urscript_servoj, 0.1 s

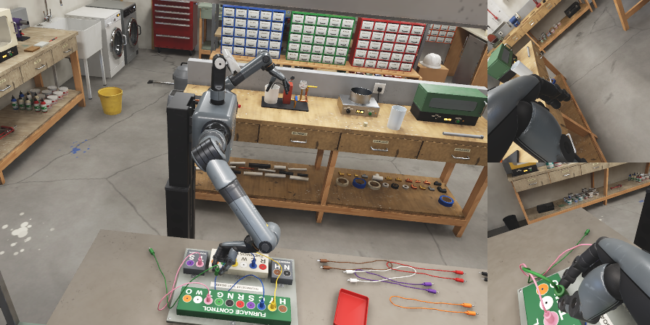R joints -1 116 -49 91 -78 91 40, 156 -620 161, -38 -57 -73, -77 63 -10, 0, tips 15 34 123, 24 57 125, 6 45 64, -14 43 56. L joints -30 64 65 106 86 -92 -12, 332 636 359, 0 0 -100, -100 0 0, 96, tips 17 13 122, 29 -106 123, 6 -107 125, -18 -107 121. Torso joints 757. Base. Camera 238 -1539 1185, -3 85 -53, 99 8 8
servoj([-0.0225, 2.0188, -0.8510, 1.5910, -1.3542, 1.5896, 0.6960]) # right
rq_move(255) # right
set_thumb([0.015, 0.034, 0.123]) # right
set_index([0.024, 0.057, 0.125]) # right
set_middle([0.006, 0.045, 0.064]) # right
set_ring([-0.014, 0.043, 0.056]) # right
servoj([-0.5246, 1.1245, 1.1399, 1.8557, 1.5057, -1.5982, -0.2171]) # left
rq_move(0) # left
set_thumb([0.017, 0.013, 0.122]) # left
set_index([0.029, -0.106, 0.123]) # left
set_middle([0.006, -0.107, 0.125]) # left
set_ring([-0.018, -0.107, 0.121]) # left
set_torso([0.757])
set_base([0.000, 0.000, 0.0000])

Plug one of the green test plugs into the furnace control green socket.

servoj([-0.0116, 1.8794, -0.8078, 1.5416, -1.5247, 1.5860, 0.7882]) # right
set_thumb([0.020, 0.052, 0.117]) # right
set_index([0.023, 0.040, 0.117]) # right
set_middle([0.006, 0.044, 0.064]) # right
set_ring([-0.013, 0.043, 0.056]) # right
servoj([-0.5250, 1.1235, 1.1408, 1.8566, 1.5056, -1.5985, -0.2173]) # left
